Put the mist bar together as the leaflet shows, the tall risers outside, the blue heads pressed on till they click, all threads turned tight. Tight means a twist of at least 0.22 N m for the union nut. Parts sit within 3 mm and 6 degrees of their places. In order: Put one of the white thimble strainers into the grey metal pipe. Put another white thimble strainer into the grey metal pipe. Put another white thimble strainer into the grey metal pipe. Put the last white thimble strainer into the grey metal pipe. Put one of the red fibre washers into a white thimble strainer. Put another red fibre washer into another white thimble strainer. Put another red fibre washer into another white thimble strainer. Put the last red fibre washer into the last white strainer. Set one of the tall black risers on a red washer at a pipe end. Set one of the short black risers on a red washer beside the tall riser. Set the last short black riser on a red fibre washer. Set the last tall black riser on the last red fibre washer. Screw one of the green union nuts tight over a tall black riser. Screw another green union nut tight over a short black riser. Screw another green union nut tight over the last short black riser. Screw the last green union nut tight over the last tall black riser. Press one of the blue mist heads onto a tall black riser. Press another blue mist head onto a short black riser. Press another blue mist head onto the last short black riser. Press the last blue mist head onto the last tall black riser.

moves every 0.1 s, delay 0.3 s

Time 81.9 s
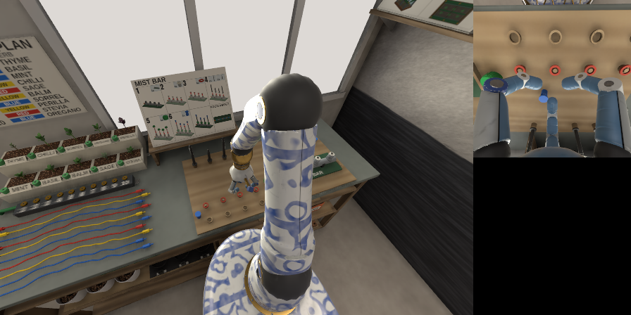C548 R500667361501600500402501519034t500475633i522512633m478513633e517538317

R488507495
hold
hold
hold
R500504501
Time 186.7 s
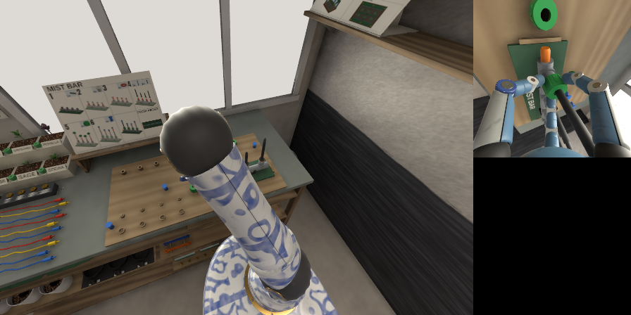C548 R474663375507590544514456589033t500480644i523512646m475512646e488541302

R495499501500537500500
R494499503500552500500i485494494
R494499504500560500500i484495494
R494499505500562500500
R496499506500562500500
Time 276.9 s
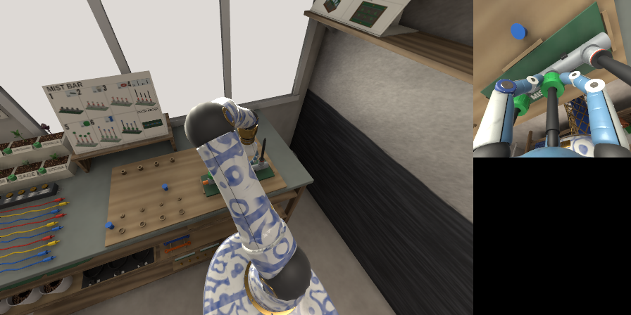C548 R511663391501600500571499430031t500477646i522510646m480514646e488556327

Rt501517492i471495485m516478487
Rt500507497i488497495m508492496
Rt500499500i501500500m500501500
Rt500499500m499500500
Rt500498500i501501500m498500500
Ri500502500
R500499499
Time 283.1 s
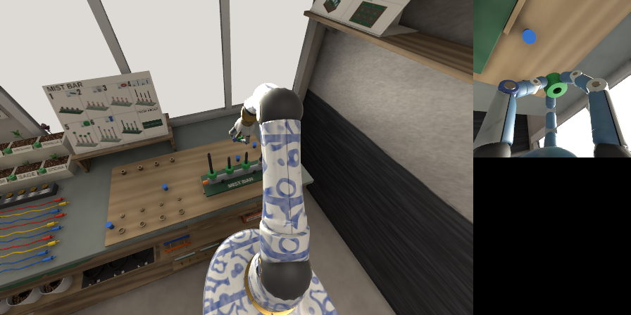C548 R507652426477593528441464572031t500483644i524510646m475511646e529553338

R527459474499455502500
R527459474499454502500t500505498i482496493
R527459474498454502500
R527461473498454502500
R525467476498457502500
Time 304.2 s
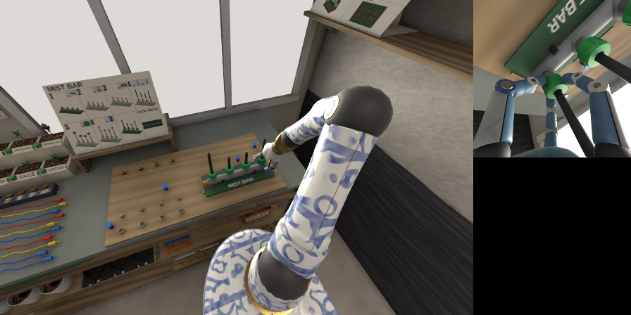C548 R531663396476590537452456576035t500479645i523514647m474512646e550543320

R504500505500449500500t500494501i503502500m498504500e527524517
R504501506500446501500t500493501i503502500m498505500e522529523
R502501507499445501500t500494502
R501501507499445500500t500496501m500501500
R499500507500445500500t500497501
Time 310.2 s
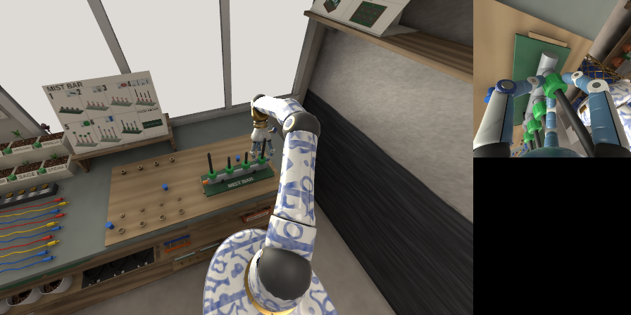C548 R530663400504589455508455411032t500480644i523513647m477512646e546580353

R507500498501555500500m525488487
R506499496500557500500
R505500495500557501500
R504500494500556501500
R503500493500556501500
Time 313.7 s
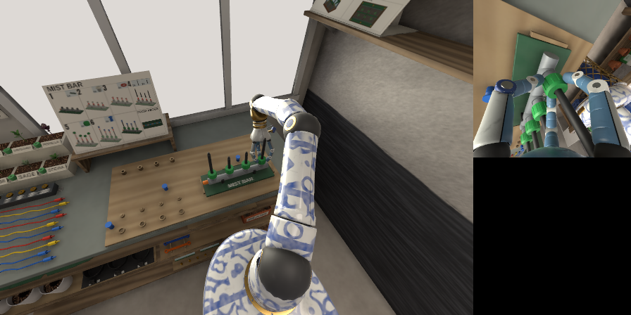C548 R530663400508590456516455412035t500478645i524514647m476512646e545580353

R501499501500513500500
R502499501500523500500i472485484
R503499501500528500500i472486484m525488486
R504499501500529501500
R504499500500530501500
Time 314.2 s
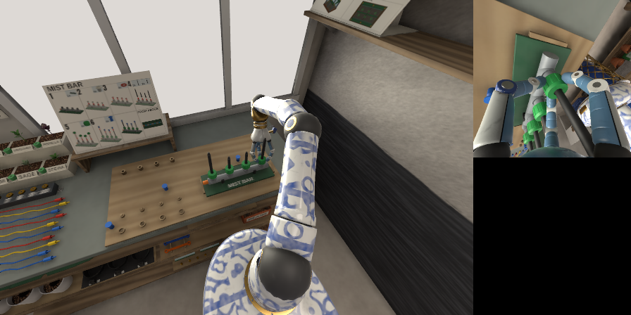C548 R530663400503590456506456411032t500481643i524512647m477512646e547580353

R504499500500530500500
R504499499500530500500i471487484
R504499499500530500500
R504499498500530500500
R503499498500529500500
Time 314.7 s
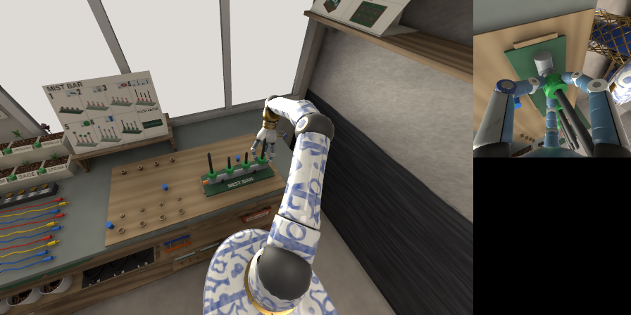C548 R531663400481590460461455419032t500481643i524512646m477512646e555578349

R503500498500530501500
R503499497500530501500
R503499497500530500500
R502500496500530500500i471488484
R502500496500530501500
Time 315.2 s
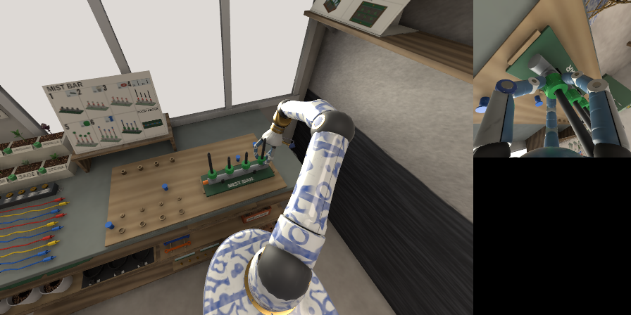C548 R532663399463590475426455450032t500481643i524512646m477512646e562570341

R502499496499530501500
R501499496499530500500
R501499495500530500500
R501499495500529501500
R500499495500529501500
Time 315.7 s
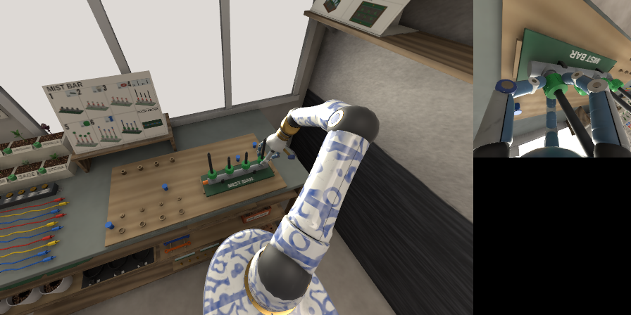C548 R532663398456589496411455494032t500481643i523513646m477511646e564560332

R500499495500530500500m527489486
R499499495500530500500
R499499495499530501500
R498499495499530501500i471490485m526487485
R497499496500530501500
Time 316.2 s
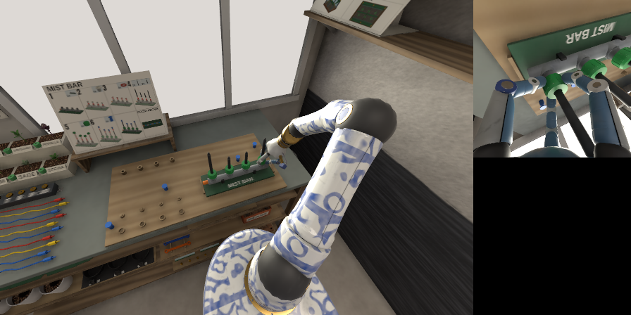C548 R532663397460590519419456539032t500481643i524512646m477513646e560551324

R497499496500528500500t500511495i470492485m525484485
R499498497500520500500i471495487m526482484
R499498499501513500500t500510496i472498488m525480484
R500499499501510500500i472501489m525478483
R501499500500498500500
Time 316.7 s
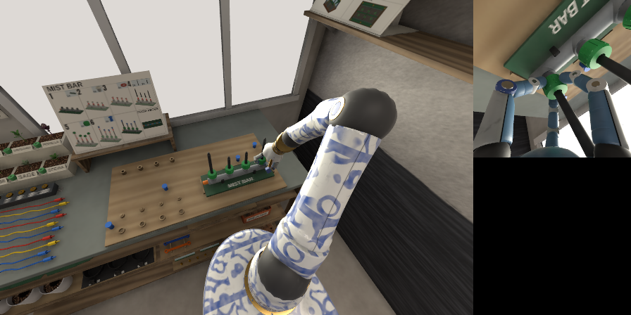C548 R531663396473590535447456573031t500482643i522507644m477518647e552545321

Ri472502489m524476483
Ri472503489
Ri471502488m525476482
R501500500
R501500500500502500500t500509496i472503488m524476482
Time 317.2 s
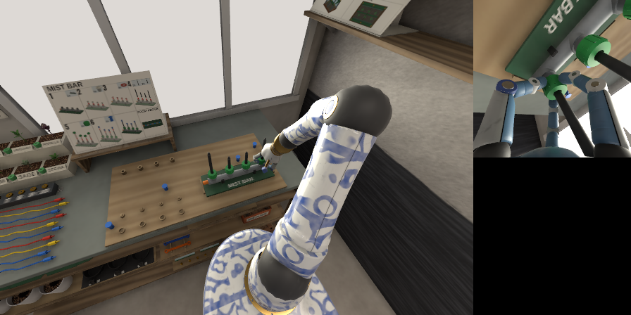C548 R531663396474590535449456574031t500482643i522508645m476516647e551545321

R502499500501505501500
R502498499501509501500i471504488
R502498499501511500500i471505488m525476481
R502498500501510500500
R502498500
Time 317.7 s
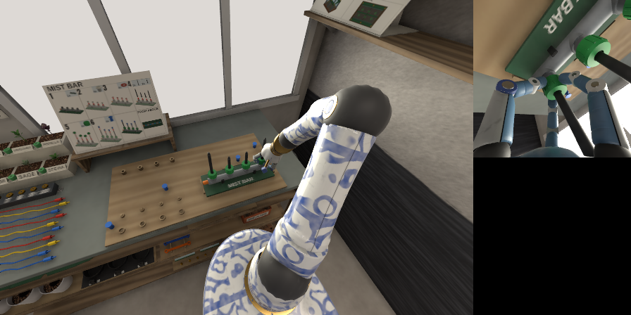C548 R531663396475590537452456576031t500482643i521508645m475515647e551544321

hold
hold
R500500500500500500500
Ri472505489
Rm525477481
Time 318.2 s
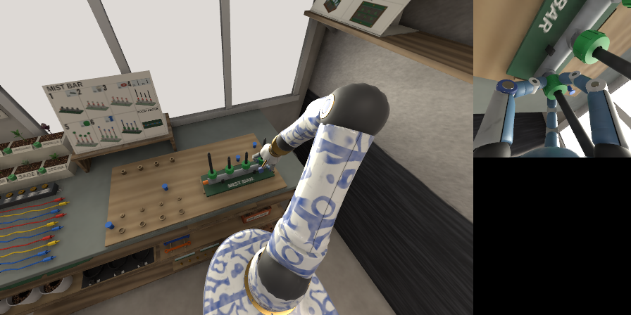C548 R531663396479590539459455579031t500482643i522509645m475514647e549543320

Rt500508497
Rt500506497i479500492m520482487
Rt500502499i493500498m507493497
Rt500499500i500501500m500500501
Rt500499500i501501500m499501500
Rt500498500i501502500m499501500
Rt500498500m499500499
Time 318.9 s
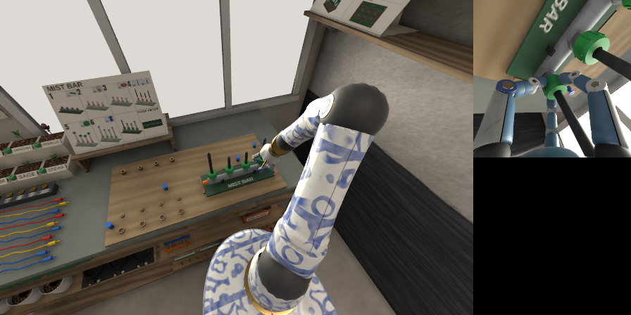C548 R531663396478590539458456579033t500481643i523508645m473514647e549543321

Ri500502500
hold
R500498500t500498500i501502500m498501500
R501489500500502500500t500492502i505506501m497502500
R502477500t500490503m498502500
R501462500t500491503m500501500
R500451500497500499500
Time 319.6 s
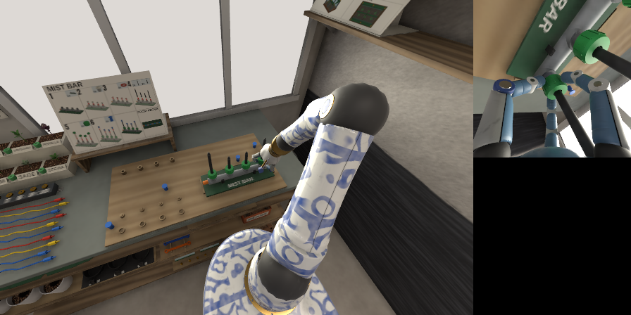C548 R531663396479590539459455580039t500478643i525511645m471516647e548542319

R498445502487500495500t500497501
R498443503477500489500t500502500i498500500m503499499
R500443503472500486500t500505500i496499501m505497500
R500446501475500486500i496498500
R493462494484499491500t500505500i496498500m504498500
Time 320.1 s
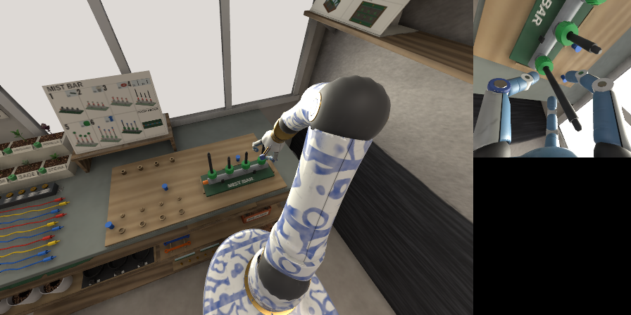C548 R531637396486596524457472586050t500467647i529516646m471517647e534535311

R482480486493496496500t500502499i497498499m503499499
R470493476498492499500t500509497i489493496m511494496
R460499470500489499500t500501500i499499500m502499500
R454503467500488500500t500506498i492495497m508495497
R452506467499488500500t500496502i503502502m496502502
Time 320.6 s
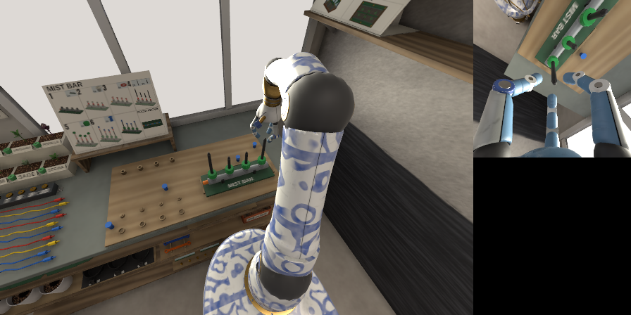C548 R526620392498600501452499587038t500474646i524514646m476514646e529535311

R453508468499488500500
R452509470499488500500
R451510471499488501500
R450511472499488501500
R450511472500488501500
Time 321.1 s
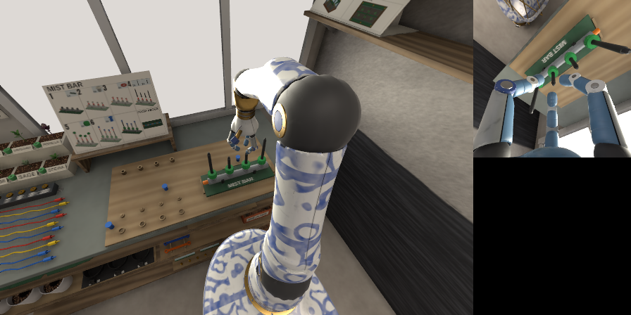C548 R500624373499600501432499574034t500474647i521512646m478513646e523531300

R450511473500488501500
R450512474500488500500
R450513476500488500500
R449513476500488501500
R448513477499488501500
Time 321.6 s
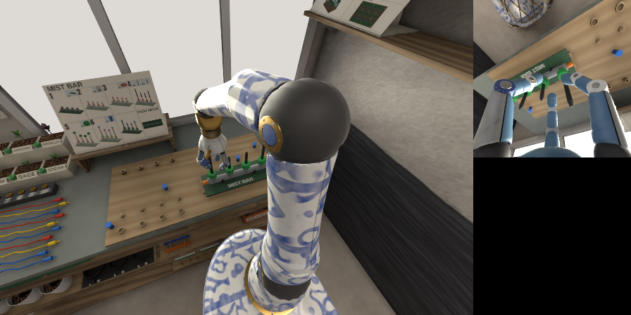C548 R476629360499600500419499559035t500474647i522513646m478513647e518531299

R449514478499488501500
R448515479500488501500
R448515480500488501500
R448515480500488501500
R448516482500488501500e470519518
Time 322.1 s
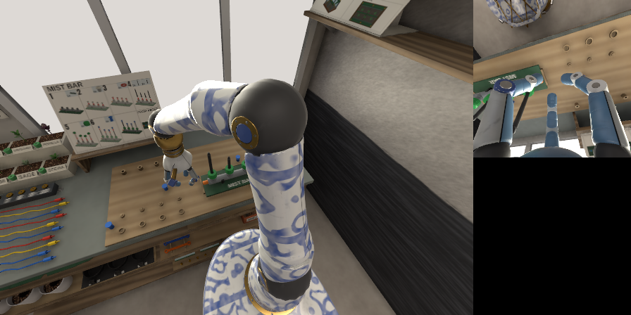C548 R449636348500600499408500540035t500474647i522513646m478513647e507536307

R447517482500488501500
R447518484500488501500
R447518484501488501500
R447518485501488501500
R447519487501488501500
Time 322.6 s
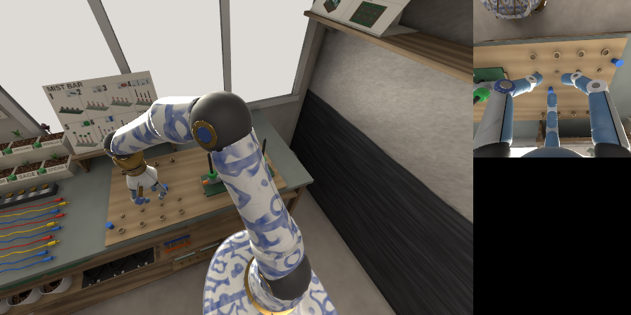C548 R422645337500600499402500519035t500474647i522513646m478513647e489547315

R448521489500488501500
R448522490500489501500
R450524492501490502500
R454526493501490502500
R467524496501492501500
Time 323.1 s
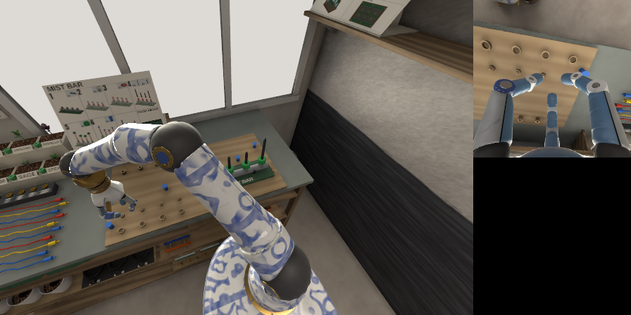C548 R394656330500600499400500497035t500474647i522513646m477513647e467567317

R479521499
R491512501501498501500
hold
R500500501500500501500
hold
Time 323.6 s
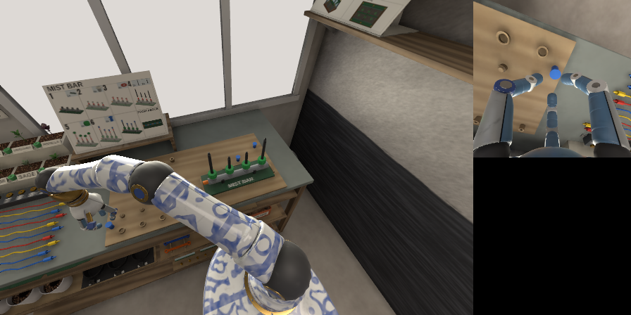C548 R377668327500600499401500485035t500474647i522513646m477513647e455586313

R500501500
R501506497
R502512495
R502517496
R501519498
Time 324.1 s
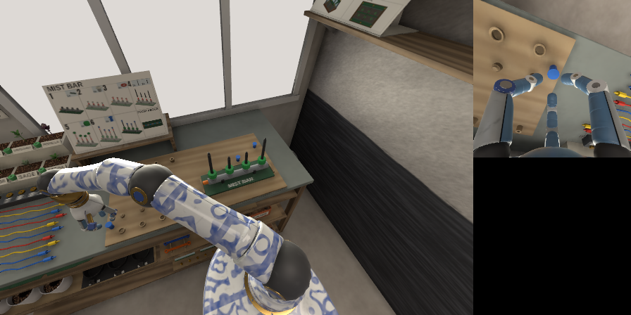C548 R376669327499600499401499484035t500474647i522513646m477513647e455586313

R500517499
R500514500t500503500i498499500m502499500
R500509500t500505500i496498500m504497500
R500506500t500505500m504497500
Rt500505500i496498500m504497500
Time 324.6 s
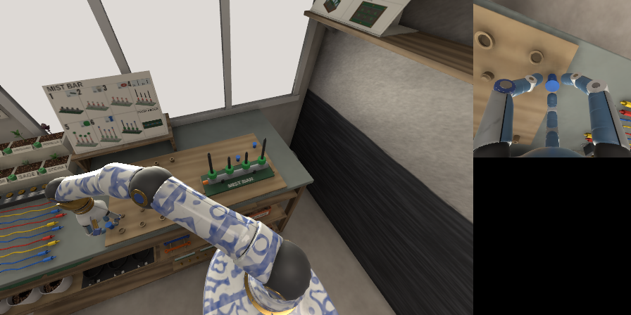C548 R377677325499600499401499485035t500474647i522513646m478513647e454589313

Rt500505500i496498500m505498500
Rt500505500i496498500m505498500
Rt500505500i496497500m505498500
Rt500505500i496497500m505497500
Rt500505500i496497500m505497500
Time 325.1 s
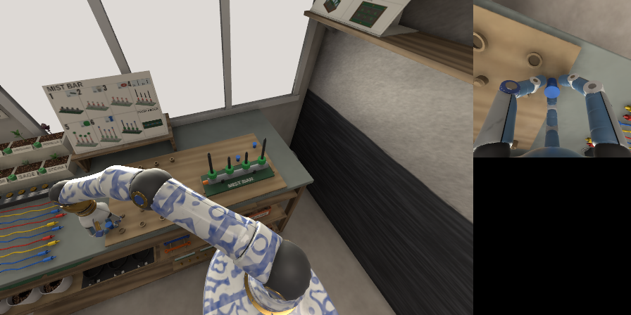C548 R377680325499600499401499484020t500483647i516509647m484509647e453590313

Rt500502498i497499498m503498498
Rt500505497i493496496m507496496
Rt500508495i489494493m511493493
Rt500509496
R500499500
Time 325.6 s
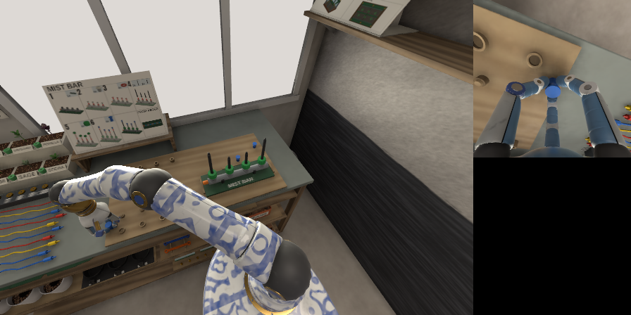C548 R377680325499600499401499484014t500486647i514508647m487508647e453590313

R500494500m511495494
R502487501
R509483505
R518481509500501500500
R529478515499503500500
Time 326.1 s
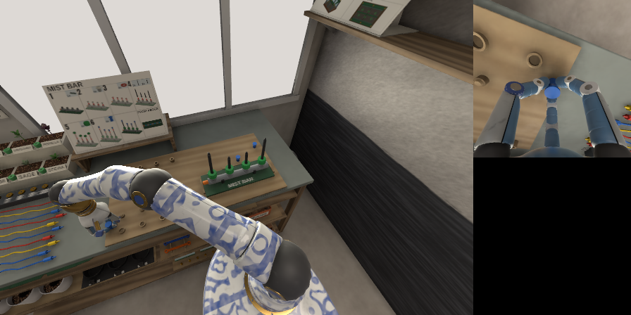C548 R377678325499600499401499484013t500486646i513508646m487507646e454588313

R537474519499504500500
R542473522500505500500
R543474522500505499500e536465514
R543474522499504499500e536469512
R543475523499504499500
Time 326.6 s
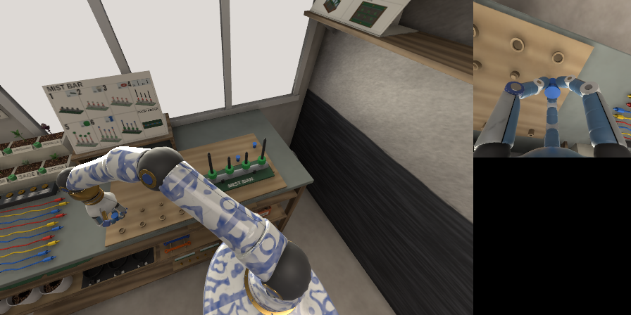C548 R390667332498600499401498489013t500487646i513508646m487507646e467570319

R544475523500504499500i491493495
R544475523500505499500
R544475523499505499500
R544475523499505499500
R544475523499504499500
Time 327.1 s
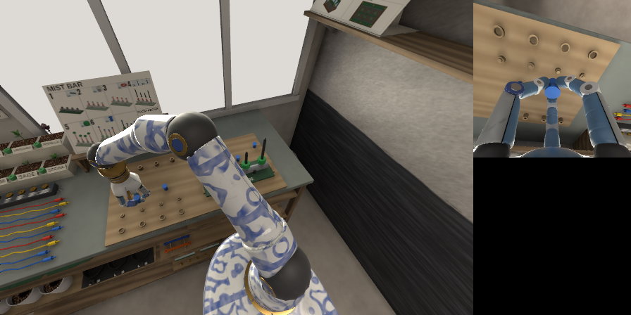C548 R412654344498600500400498496013t500486646i513507646m488507646e486554322

R544475523500504499500
R544476523500505499500
R544476523500505499500
R543476523499504499500
R543476523499504499500
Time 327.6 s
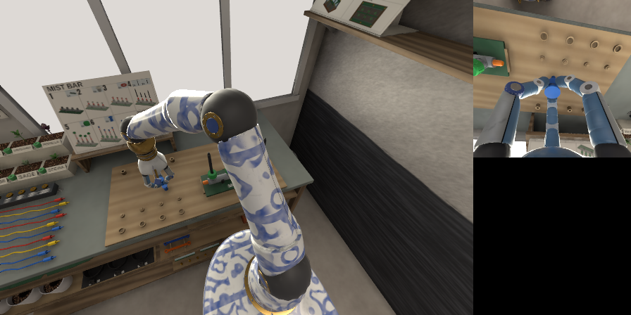C548 R435641356498600500400498505013t500486646i513507646m488507646e503543319

R544477523500505499500
R544477522500505499500
R542477521500504499500
R539479521500504499500
R532483517
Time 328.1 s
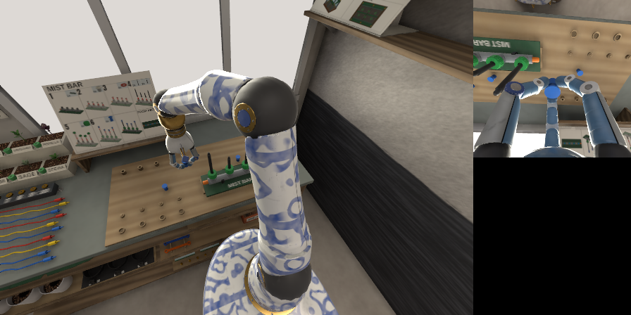C548 R460627369498600499401498514013t500486646i513507646m488507646e515537314

R523488512500502499500
R512494506
R503498502500501500500
hold
hold
